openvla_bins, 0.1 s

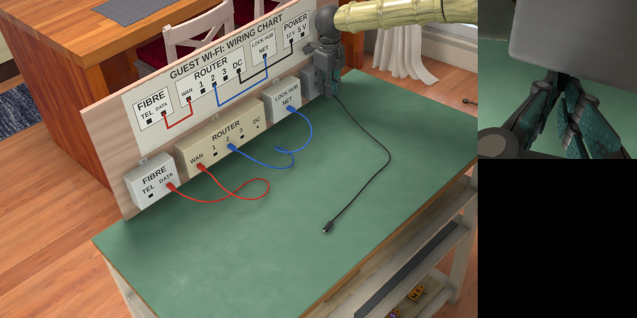R 276 -215 1563, 10 73 68, 76 -50 42, 12. Camera 970, -13 -75 -64

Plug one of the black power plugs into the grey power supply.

127 127 130 128 128 128 0
